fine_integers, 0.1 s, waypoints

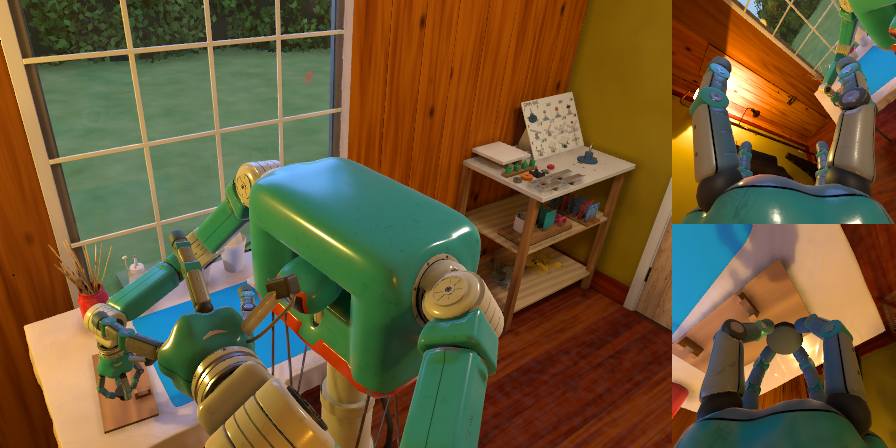R 376 -403 90, -1 1 -100, 100 -1 -1, 34, tips 0 -23 123, 24 0 123, 0 24 123, -23 0 123. L 431 200 756, -13 -99 -11, -98 14 -14, 126, tips 0 73 123, 73 0 123, 0 -73 123, -73 0 123. Base. Camera 588 625 1101, -57 -66 -50, -77 64 3
37572,-40298,9027,-22222,-22007,50,3371,0,-2324,12316,2443,0,12326,0,2386,12297,-2280,0,12275,43068,20038,75561,11021,-14549,11658,12610,0,7272,12312,7281,0,12308,0,-7280,12308,-7280,0,12308,0,0,0

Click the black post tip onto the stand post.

37546,-40396,16356,-22210,-22049,182,1938,0,-1217,11893,844,0,11629,-100,782,11693,-877,0,11672,43008,20051,75563,11022,-14554,11663,12610,0,7274,12311,7282,0,12307,0,-7282,12307,-7282,0,12307,-90,0,1
